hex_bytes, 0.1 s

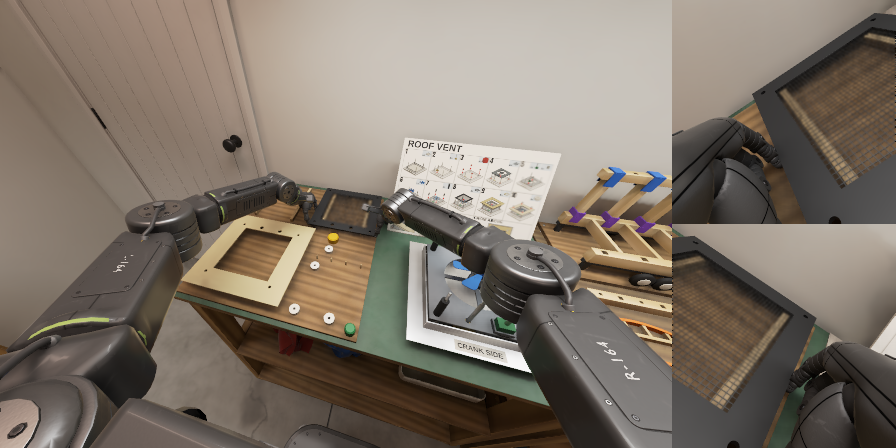R 139 517 546, -19 98 5, 26 0 97, 42, tips 11 2 105, 12 77 105, 5 37 62, -8 33 56, -18 32 50. L -84 517 607, 20 98 -5, -26 0 -96, 42, tips 11 -2 104, 12 -77 105, 6 -37 62, -8 -33 55, -18 -33 50. Base. Camera 542, 0 68 73, 100 0 0

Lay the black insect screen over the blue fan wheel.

80D7D5774800800800AC680584D7FF8077B37FF8007FF7E28017FD7DE8087FA7EB8268267788008008007A1800800800800800800800800800800800800800800800800800800
